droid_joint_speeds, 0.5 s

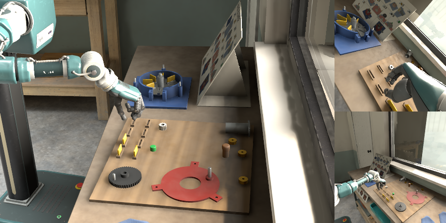R joints 86 74 -90 103 91 -50 -4, 540 -285 76, -2 1 -100, 85 52 -1, 16, tips 14 31 125, 24 62 125, 6 62 125, -10 40 66, -21 39 59. Torso joints 601. Base. Camera 1097 -1705 906, -25 84 -47, 96 27 -3

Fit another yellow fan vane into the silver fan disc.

[-0.07, 0.12, -0.02, 0.02, -0.54, 0.02, 0.84, 0.83, 0.000, 0.000, 0.000, 0.000, 0.000, 0.000, 0.000, 0.000, 0.000, 0.000, 0.000, 0.000, 0.000, 0.000, 0.000, 0.000, 0.000, 0.000, 0.000]
